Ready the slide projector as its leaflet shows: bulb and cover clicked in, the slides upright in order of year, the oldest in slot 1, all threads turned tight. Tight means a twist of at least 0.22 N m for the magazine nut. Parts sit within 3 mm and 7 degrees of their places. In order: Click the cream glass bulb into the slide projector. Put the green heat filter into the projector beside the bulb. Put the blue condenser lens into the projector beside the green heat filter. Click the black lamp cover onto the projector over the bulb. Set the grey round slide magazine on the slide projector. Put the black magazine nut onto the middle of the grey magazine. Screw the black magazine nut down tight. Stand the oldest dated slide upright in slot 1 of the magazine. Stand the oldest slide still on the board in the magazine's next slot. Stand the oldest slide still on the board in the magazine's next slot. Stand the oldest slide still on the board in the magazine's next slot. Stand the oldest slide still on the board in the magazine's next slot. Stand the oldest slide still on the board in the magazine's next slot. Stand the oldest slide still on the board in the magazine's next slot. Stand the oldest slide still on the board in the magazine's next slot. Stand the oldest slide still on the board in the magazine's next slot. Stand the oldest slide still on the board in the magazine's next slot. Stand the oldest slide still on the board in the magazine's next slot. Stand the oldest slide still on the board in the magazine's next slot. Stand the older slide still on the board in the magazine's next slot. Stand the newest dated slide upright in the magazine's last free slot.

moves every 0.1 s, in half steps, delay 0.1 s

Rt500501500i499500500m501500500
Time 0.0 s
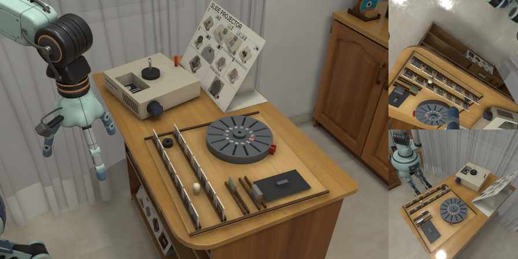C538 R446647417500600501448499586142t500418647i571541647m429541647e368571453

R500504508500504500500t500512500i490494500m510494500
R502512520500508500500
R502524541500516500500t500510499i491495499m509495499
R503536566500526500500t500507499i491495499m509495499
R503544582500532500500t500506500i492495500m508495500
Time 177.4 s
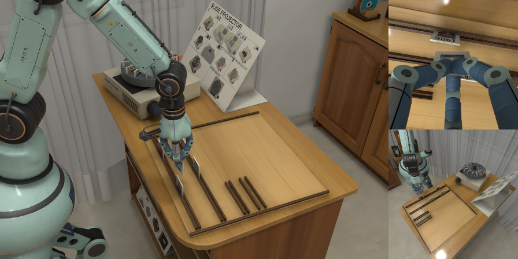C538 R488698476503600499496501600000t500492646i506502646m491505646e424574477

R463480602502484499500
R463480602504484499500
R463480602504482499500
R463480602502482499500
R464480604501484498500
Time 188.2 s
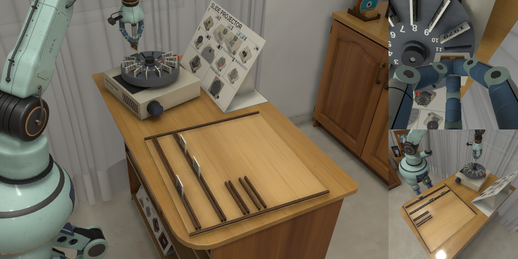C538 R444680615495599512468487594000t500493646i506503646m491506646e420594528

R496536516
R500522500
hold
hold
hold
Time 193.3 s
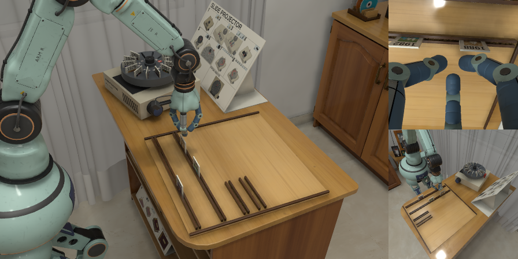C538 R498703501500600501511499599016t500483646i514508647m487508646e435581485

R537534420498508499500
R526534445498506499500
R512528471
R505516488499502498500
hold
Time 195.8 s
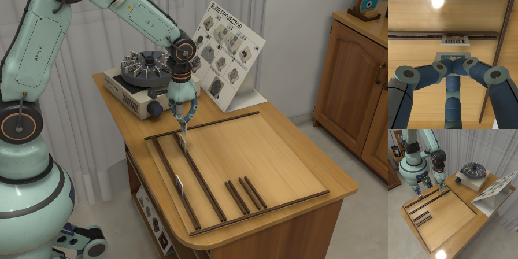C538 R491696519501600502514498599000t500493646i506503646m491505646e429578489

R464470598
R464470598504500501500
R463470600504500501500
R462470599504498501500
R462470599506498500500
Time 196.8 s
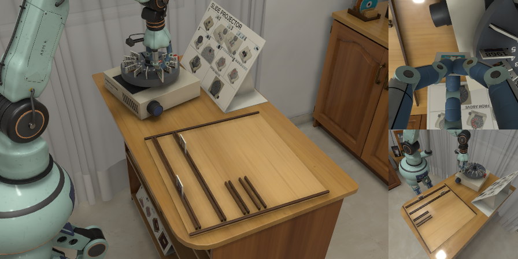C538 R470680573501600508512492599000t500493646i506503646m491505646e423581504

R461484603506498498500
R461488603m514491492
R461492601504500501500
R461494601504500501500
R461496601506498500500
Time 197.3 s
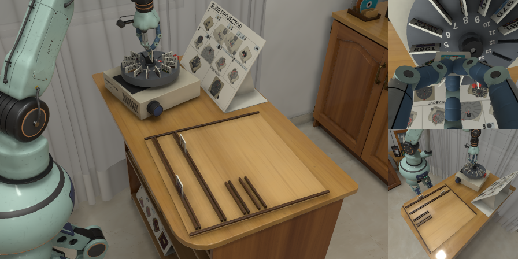C538 R459677600502599510512490599000t500493646i506503646m491505647e422588519

R461500601
R465514596504498499500
R470530582504500499500
R481538549
R494538516
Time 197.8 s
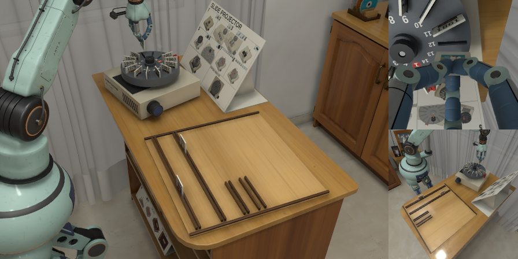C538 R451682623502599513511487599000t500493646i506503646m491505647e421601534

R500524500
hold
hold
hold
R505510494500498500500t500509495i487493492m514490491
R508518491500496500500
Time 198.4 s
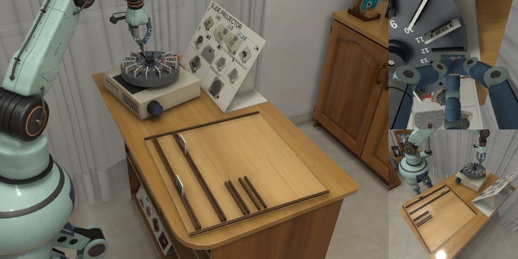C538 R451685623502599513511486599000t500493646i506503646m491505647e422601535

R505518490
R504514491
R501518498493500498500
R498524507486500494500
R495530512485500492500
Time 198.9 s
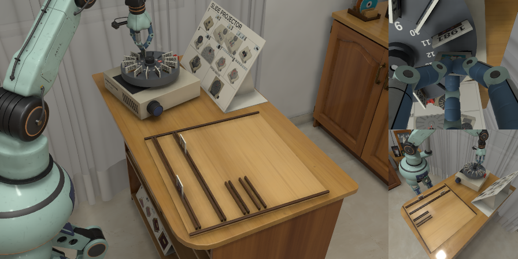C538 R452690621503599510509490599000t500492646i506502646m491504647e422604537

R495530512488500493500
R496518507
hold
R500504500
hold
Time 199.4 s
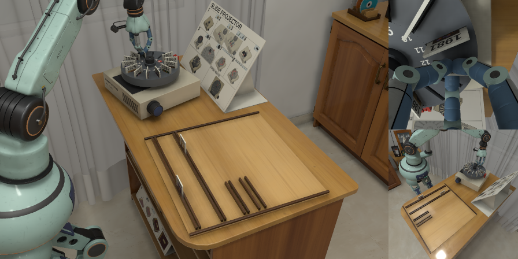C538 R451695623507600503509496600000t500492646i506502646m491504647e421608541

Rt500507497i490495494m511494494
R500504500t500502499i497498498m504498498
R500506500t500499500i501501500m499500500
Rt500497500i503502500m497501500
R500504500t500495500i504503500m496502500
R500498500t500494500i505504500m496503499
R500490500m498503500
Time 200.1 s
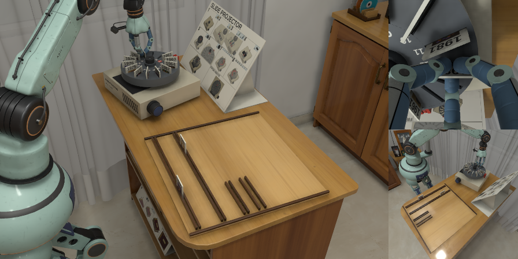C538 R451695623507600503509497600010t500487646i510505646m486506647e421609541

R500478500m500501500
R501464496
R508452471498502501500m501500500
R515450444t500499500i502501501m500501500
R522466419
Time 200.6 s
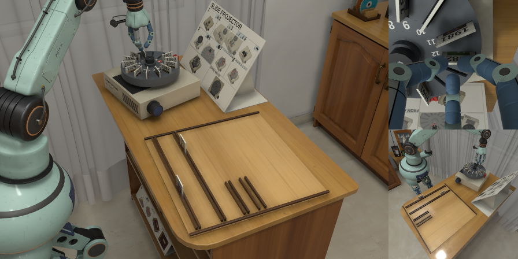C538 R453685617507600502509497600015t500484647i513507646m486508647e421601535

R525486401
R526502395499502502500
R526508395
R528510396
R528510396499500502500
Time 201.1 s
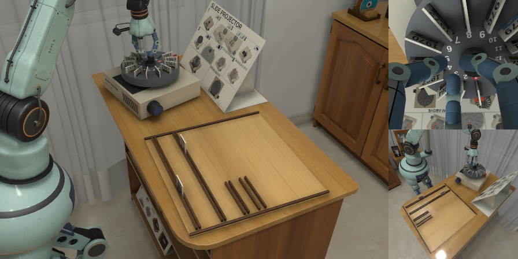C538 R460685589506600503510497599016t500484647i514508647m486508647e422586516

R526512397497502503500
R526514397
R526514397
R526514397498502501500
R526516397
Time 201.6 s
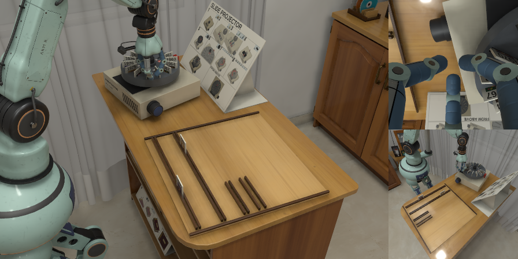C538 R467689561504600502512497599016t500484647i514508647m486508647e421579501

R528516396
R528516396498502501500
R527518398497502503500
R527518398
R527518398
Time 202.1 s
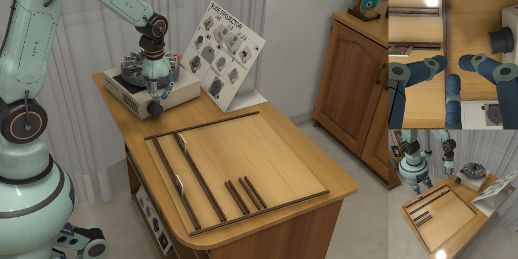C538 R475694533502600501513498599017t500484647i514508647m486508647e420575490

R526518397498502501500
R526518397
R526518397498502501500
R526516397
R528516396496502501500
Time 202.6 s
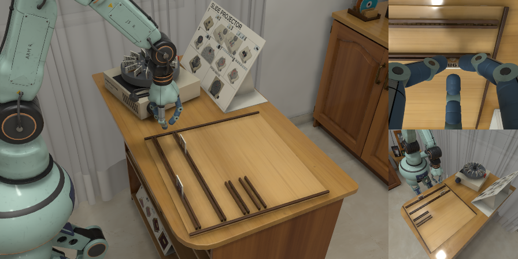C538 R482698505502600502514498599017t500484647i514508647m486508647e422574484

R528518396
R528520396
R527522398498502501500
R526526403
R524532410496500501500
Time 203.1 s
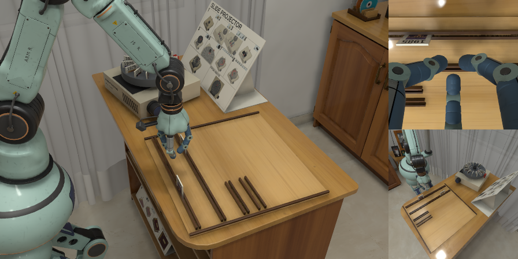C538 R489704477500600501516499599017t500484647i514508647m486508647e430577477

R519532436496500501500
R510530464
R506518486
R501506498
hold
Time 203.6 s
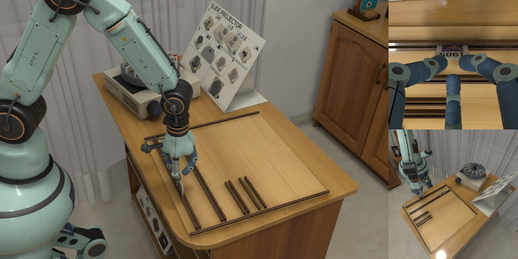C538 R492710467500600500516500599017t500484647i514508647m486508647e436580475

hold
R499516498
R497532497t500505500i495497500m504497500
R499534498
R500530500t500505500i495497500m505497500
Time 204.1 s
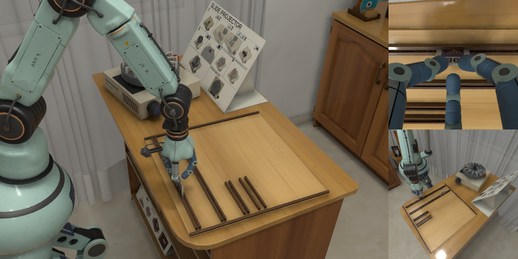C538 R491715467500600500516500599010t500487647i511506647m488507647e440582474

R500518500t500505500i494497499m505497500
R498508501t500505500i494497500m503499500
Rt500501500i496498499m502499499
R500498500t500503497i494497496m508496495
R500486500t500507495i490495493m513492492
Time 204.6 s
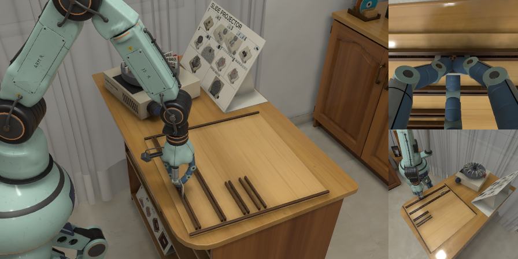C538 R491717467500600500516500599003t500491647i507503647m490505647e441583474

R499468504t500510494i487494491m516491490
R495448524500502500500
R490438551502504499500
R484444575502506499500i488496493
R481458591502508499500
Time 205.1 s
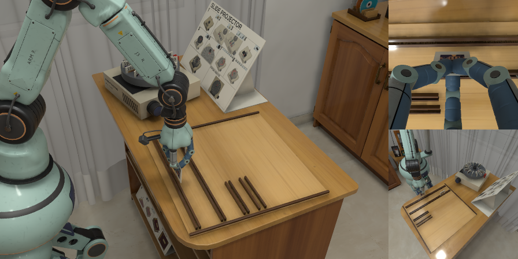C538 R489705477501600500518500598000t500492645i506502646m491505647e430577478

R480466597504508499500
R481470599504506499500
R482474601504506499500
R482476601504508501500
R481476599504508501500
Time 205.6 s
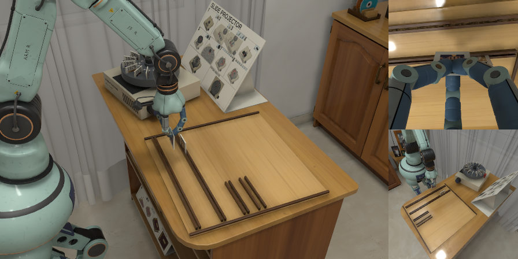C538 R484696504502600501525498597000t500492645i506502646m491505647e422574483

R479476600504508499500
R480474602504506499500
R482474601504506501500
R482476601506508500500
R482476601506508498500
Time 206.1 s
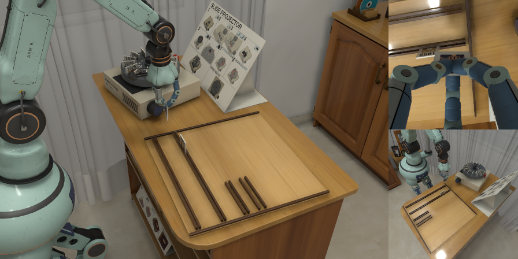C538 R478690531503600504532496595000t500492645i506502646m491505647e419574488

R480476602504508499500
R480476602504506501500
R482476601504506501500
R480476602504508499500
R480478602504508499500t499509496i488497493m515491490
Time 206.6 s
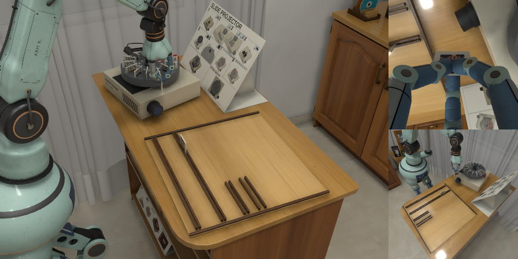C538 R473683558505600505538493592000t500492645i506502646m491505647e421577497

R480478602504506499500
R480482604506506498500
R482486601506508500500
R480488602504508501500
R480490602504506499500
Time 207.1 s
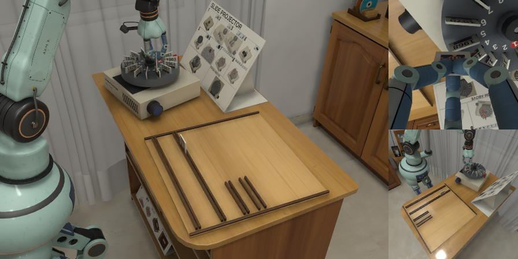C538 R467678586506600508545490589000t500492646i506503646m491505647e423584511

R480492602504506499500
R480494602504508499500
R480496602506508498500
R480502602506508498500
R483518592504506499500
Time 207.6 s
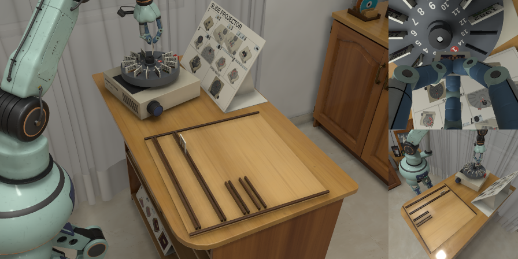C538 R461677614507599510551488585000t500492646i506503646m491505647e423596529

R486532579504504499500
R491538546
R496536516
R500522500
hold
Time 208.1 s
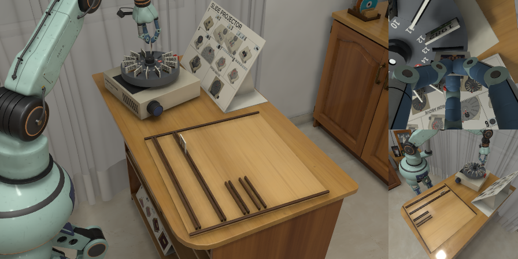C538 R459685625508599511552486584000t500492646i506503646m491505647e423606538

Rt499508495i488498493m515490490
hold
R501502498501502502500
R505508494499500504500i487493492m515492491
R507514494500500506500
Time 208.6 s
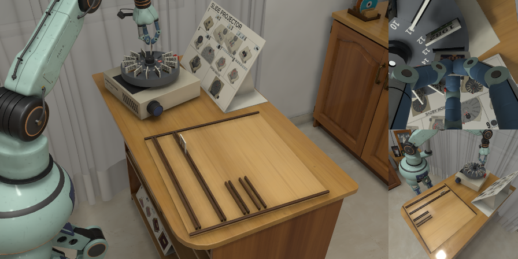C538 R460686624507599511552487584000t500492645i506503646m491505647e424606538

R504516493499500504500
R502514491499500502500
R499518498492500500500
R500524506485500500500
R500532513484500501500
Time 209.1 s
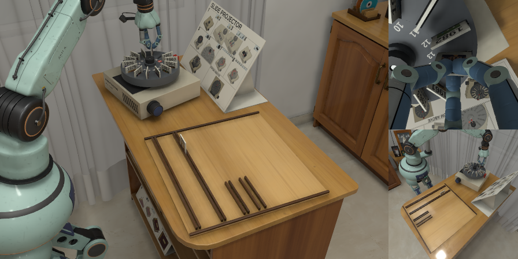C538 R460691623504600506553493585000t500492645i506502646m491505647e425611541

R501532512485500500500
R500520508492500500500
hold
hold
Rt500507497i490496495m511493494
